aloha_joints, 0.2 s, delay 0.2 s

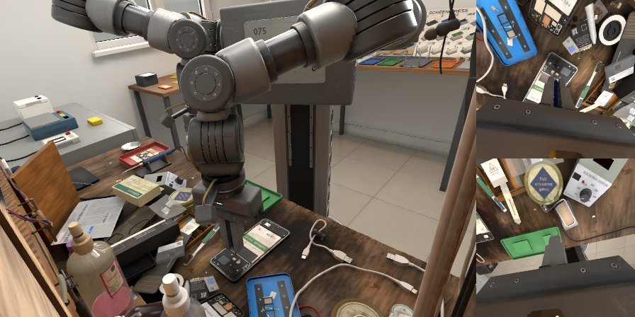R joints 112 18 -111 136 -66 5 50, 368 -140 92, 0 0 -100, -42 -91 0, 0. L joints 100 -5 -114 68 -70 18 -22, 574 6 48, 0 0 -100, -11 -99 0, 8. Torso joints 619. Base. Camera 915 199 425, -80 -38 -47, -37 92 -11
[1.739, -0.092, -1.981, 1.189, -1.229, 0.311, -0.384, 0.08, 1.954, 0.314, -1.940, 2.376, -1.144, 0.083, 0.877, 0.00, 0.619, 0.000, 0.000, 0.000]

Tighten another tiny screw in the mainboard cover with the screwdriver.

[1.729, -0.097, -1.963, 1.181, -1.246, 0.298, 0.549, 0.00, 1.953, 0.314, -1.940, 2.377, -1.144, 0.082, 0.878, 0.00, 0.619, 0.000, 0.000, 0.000]
